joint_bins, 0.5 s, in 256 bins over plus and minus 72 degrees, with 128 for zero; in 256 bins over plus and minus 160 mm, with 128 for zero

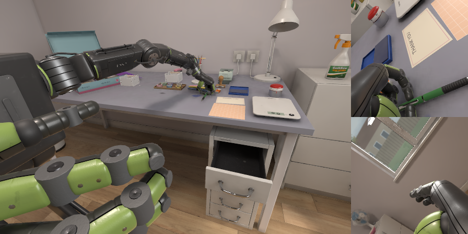R joints 35 19 -27 141 7 -70 120, 459 -36 1009, 49 87 6, 87 -49 2, 96, tips 15 -12 123, 21 106 124, 4 106 125, -13 107 122, -28 104 102. L joints 107 61 140 28 64 55 96, 373 802 738, 0 11 -99, -98 -18 -2, 0, tips 18 -36 106, 22 -55 107, 6 -45 62, -10 -44 56, -22 -42 50. Torso joints 218. Camera 553 -120 1075, -34 82 -45, 93 36 -5

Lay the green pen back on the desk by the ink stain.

128 128 128 128 128 128 128 255 128 128 128 128 128 128 128 128 128 128 128 128 128 128 128 128 128 128 128 128 128 128 34 127 140 131 128 113 133 128 130 133 128 129 130 129 130 130 128
